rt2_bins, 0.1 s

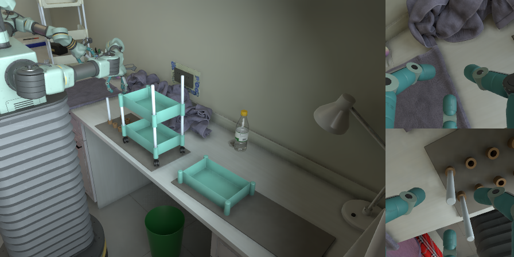R 557 112 971, -1 0 -100, -81 -59 1, 65, tips 0 -41 147, 35 20 147, -35 20 147. L 529 335 1074, 67 0 -75, 0 -100 0, 40, tips 0 28 147, 24 -14 146, -25 -14 146. Base. Camera -237 -1381 1699, 58 64 -51, 75 -66 2

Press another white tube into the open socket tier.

0 128 128 110 128 128 128 169 128 134 128 122 125 128 133 125 128 128 128 128 128 128 128 182 128 128 128 128 128 128 128 128 128 128 128 128
